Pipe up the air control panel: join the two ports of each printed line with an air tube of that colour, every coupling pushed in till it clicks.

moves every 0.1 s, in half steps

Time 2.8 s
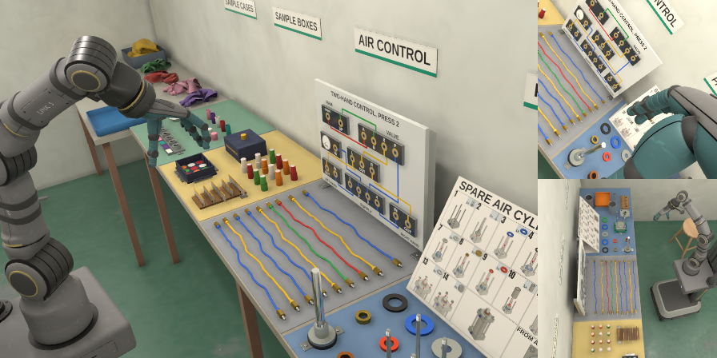C528 R450589460500600500579500561080t513490603i518589604m503590605e370584466

R502500500
R502494502
R502480502e502482500
R502462502e500464500
R502452500e498446500
R502454500e496448501
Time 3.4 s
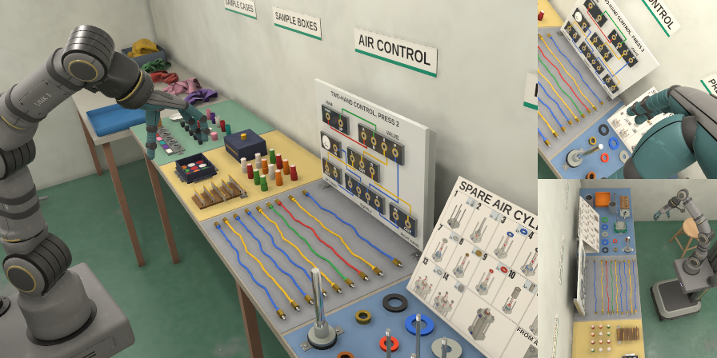C528 R450585460500600500579500561080t513490603i518589604m503590605e370580466

R500468500e498464500
hold
hold
hold
hold
R502500502 B503502499
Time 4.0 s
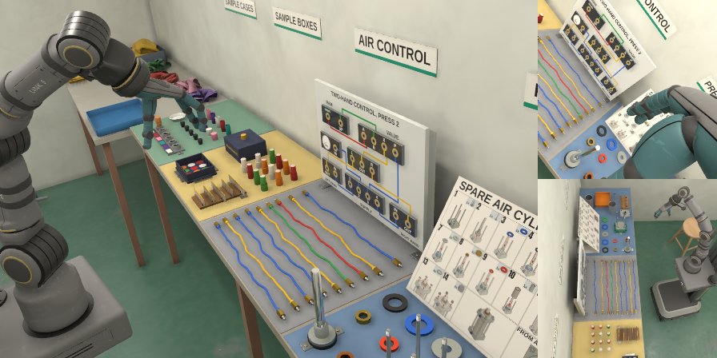C528 R450580460500600500579500561080t513490603i518589604m503590605e370576466

B509507497
B518514494
B527521491
B535527488
B543533486
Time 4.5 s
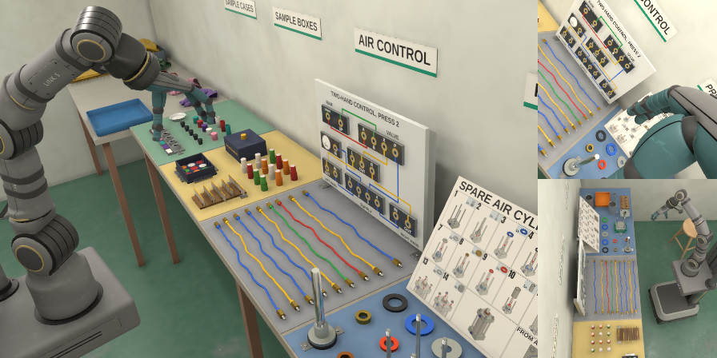C528 R453580469500600500581500559080t513490603i518589604m503590605e373576477

B549537484
B554541482
B556543481
B558545481
B559545481
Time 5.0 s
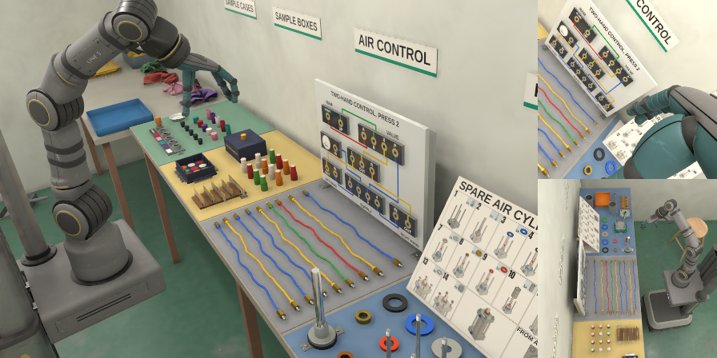C528 R462580495500600500584500554080t513490603i518589604m503590605e383576507

B559544481
B556542481
B551539483
B545535484
B539530487
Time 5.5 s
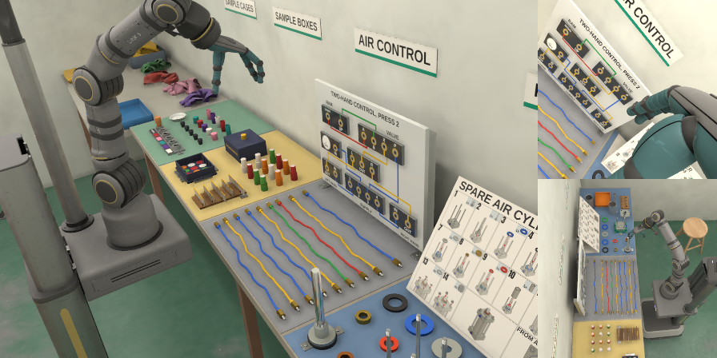C528 R474580521500600500587500549080t513490603i518589604m503590605e395576538

B532524489
B523518492
B514511495
hold
hold
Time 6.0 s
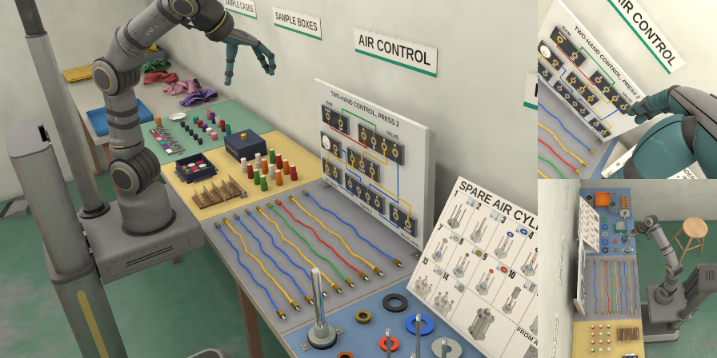C528 R479580531500600500588500547080t513490603i518589604m503590605e401576549

hold
hold
hold
hold
hold
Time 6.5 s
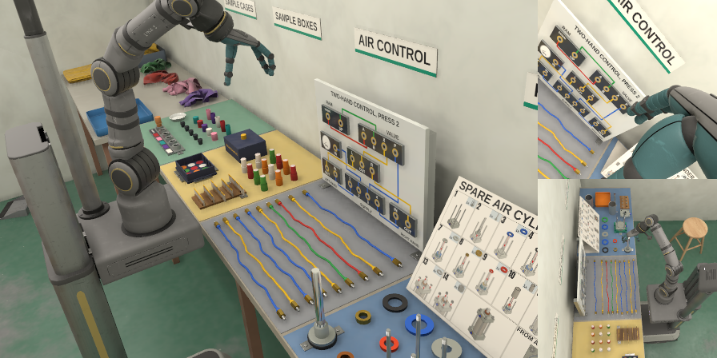C528 R478580530500600500588500547080t513490603i518589604m503590605e400576549

R507524525t500504501i500497501m500496500
R513550550t500509501i500491501m500491500
R519582582t500511501i500489501m500488500
R521600600t500513500i500488500m500488500
R524610612t500511500i500490500m500488500
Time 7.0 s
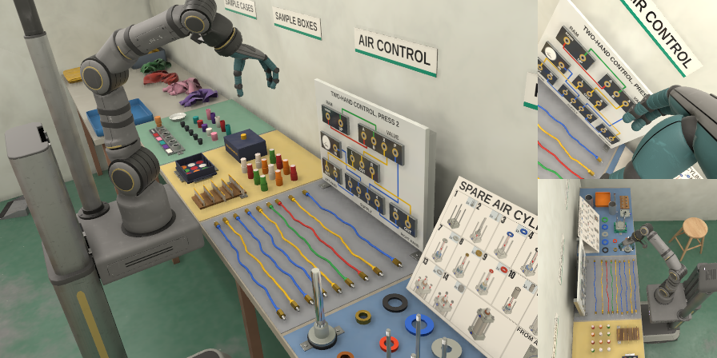C528 R481593542500600500588500547061t513503605i518576605m503577605e393575553

R524614615500498500500t500511500i500489500m500488500
R526616615t500513500i500489500m500488500
R526618613t500513500i500489500m500488500
R525620611t500511500i500489500m500489500
R524620612t500503500i500494500m500495500
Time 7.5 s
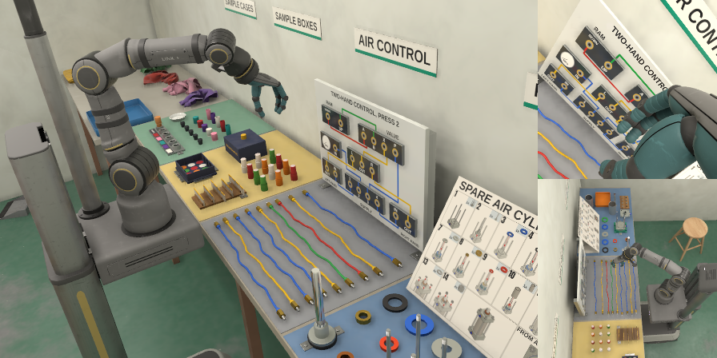C528 R485615563500600500588500547030t513518605i518561606m503561605e387576556

R523620610t500503500i500495500m500496500
R525622607t500504499i500496499m500498499
R525624607500498500500t502519495i500487496m500493498
R525624607t500503500i500498500m500499500
R525624607t500498501i500503501
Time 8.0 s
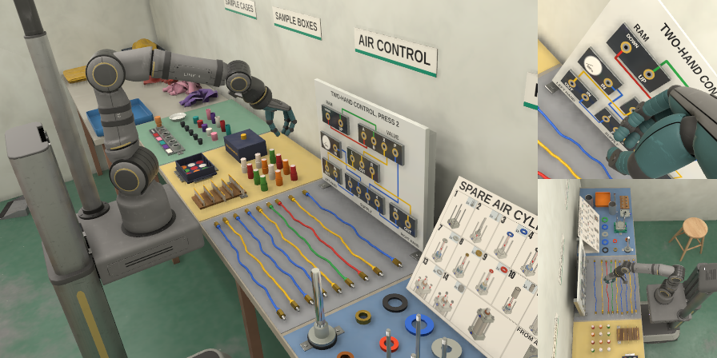C528 R490642588500600499588501548011t513529603i518551604m503554605e394575556

R524624605m500503501
R524624605
R524626605
R524626605
R524630603
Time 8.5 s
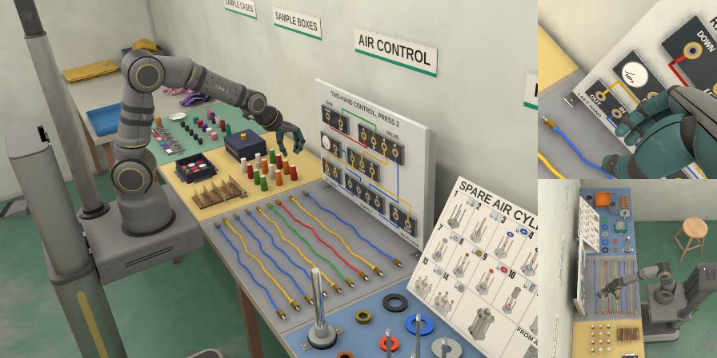C528 R494665607499600500588501548021t513523605i518557605m503557605e414579558

R523630601
R523630599
R522628595500498498500
R523622591
R522604577
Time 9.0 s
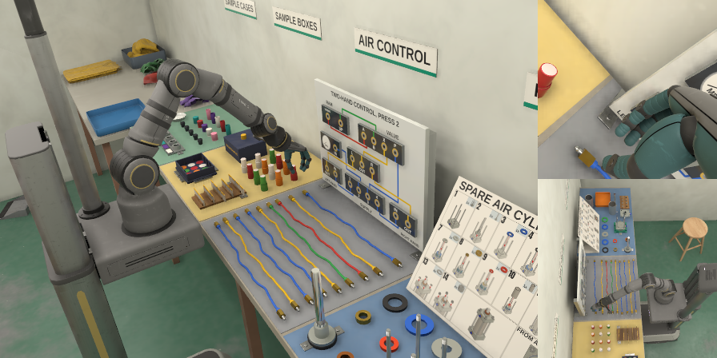C528 R497691627499600500587501549021t513523605i518557605m503557605e429591578

R519584563
R514552538
hold
hold
hold
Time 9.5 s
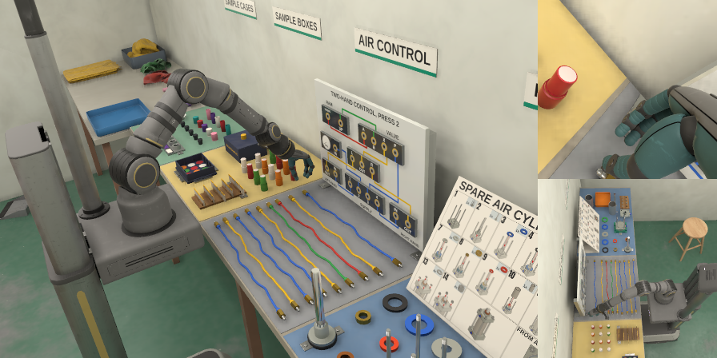C528 R500702636500600500587500549021t513523605i518557605m503557605e432601589

hold
hold
hold
hold
R504498497
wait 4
R508500478500502500500
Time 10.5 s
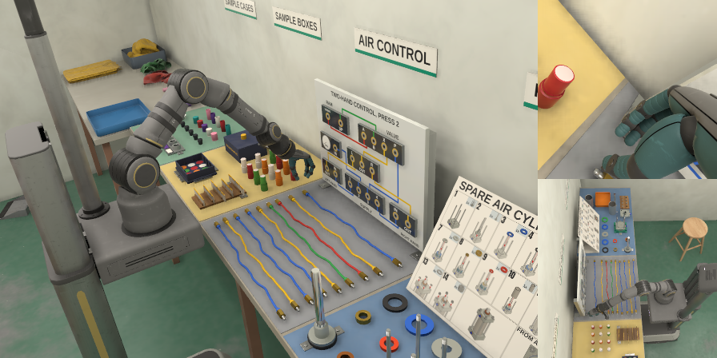C528 R500702636500600500587500549021t513523605i518557605m503557605e432601589

R515500456
R520500441500504500500
R521500443
R512500461
R508498478500502500500
